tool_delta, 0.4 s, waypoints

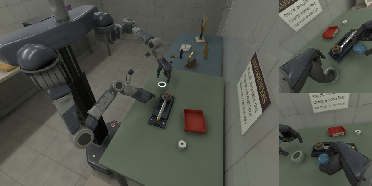R 27 629 636, 40 72 57, 82 0 -57, 26, tips 15 18 124, 15 73 125, 7 45 63, -10 42 56, -22 42 51. L 124 602 756, -11 99 -13, -73 1 69, 43, tips 15 -7 124, 15 -86 125, 6 -44 74, -10 -40 66, -21 -39 60. Base. Camera 702, -4 69 72, 100 6 0

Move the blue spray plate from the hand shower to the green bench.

R460488531501500499485t501515497i502485497m500500500r500500500l500500500 L525476499523531427489t500491500i500510500m500500499r500500500l500499499 B500500500
